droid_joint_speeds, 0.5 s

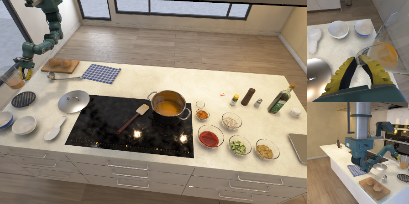R joints -17 43 47 21 -21 -76 11, 677 62 1132, 62 -17 -77, 1 -98 22, 7. Torso joints 345. Base. Camera 1520 1118 1985, -66 -8 -75, -13 99 1

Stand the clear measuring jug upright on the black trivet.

[0.11, -0.21, -0.10, 0.05, 0.06, 0.30, -0.09, 0.98, 0.000, 0.000, 0.000, 0.000]
